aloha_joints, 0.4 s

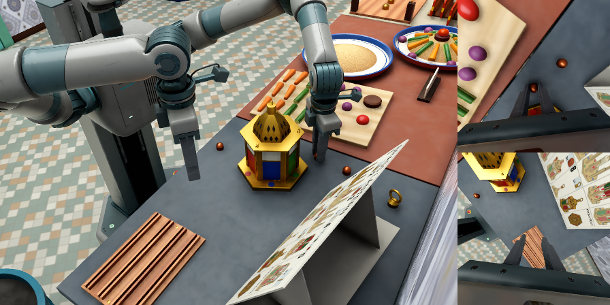R joints 138 31 -120 85 -51 93 -11, 604 -219 241, 0 0 -100, 82 -58 0, 42. L joints 118 26 -126 86 -62 71 100, 675 189 10, 0 0 -100, 80 -60 0, 22. Torso joints 486. Base. Camera 1076 -572 794, -53 52 -67, 75 66 -8
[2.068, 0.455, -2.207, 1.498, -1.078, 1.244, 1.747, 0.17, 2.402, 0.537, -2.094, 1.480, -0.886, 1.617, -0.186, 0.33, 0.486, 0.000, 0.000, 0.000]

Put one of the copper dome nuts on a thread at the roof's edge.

[2.147, 0.453, -2.165, 1.460, -1.018, 1.353, 1.721, 0.00, 2.403, 0.537, -2.094, 1.481, -0.886, 1.617, -0.184, 0.33, 0.486, 0.000, 0.000, 0.000]
